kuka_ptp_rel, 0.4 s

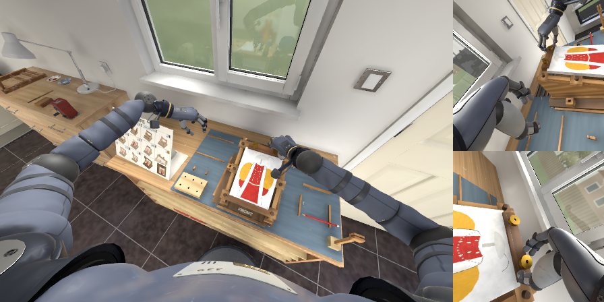R joints 34 48 -55 115 13 -52 29, 560 -171 1023, 41 -13 -90, 79 55 28, 36, tips 15 21 124, 24 72 125, 7 73 126, -10 39 63, -21 39 58. L joints 55 48 -54 83 106 -59 -54, 589 186 1087, 9 -25 -96, -32 91 -26, 40, tips 15 -19 125, 24 -74 126, 6 -75 125, -10 -40 66, -21 -39 59. Torso joints 854. Base. Head 6 52. Camera 125 8 1559, 61 6 -79, 11 -99 0

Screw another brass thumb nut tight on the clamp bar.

R: PTP_REL {A1 22.48, A2 4.27, A3 -18.80, A4 -9.02, A5 45.81, A6 8.98, A7 -54.07}
R: GRIP(35.9)
R: SET_ring({ring_x 0.1, ring_y 0.9, ring_z 1.4})
R: SET_little({little_x -0.2, little_y -0.3, little_z 1.1})
L: PTP_REL {A1 0.02, A2 0.08, A3 0.01, A4 0.17, A5 -0.02, A6 0.01, A7 0.12}
L: GRIP(40.0)
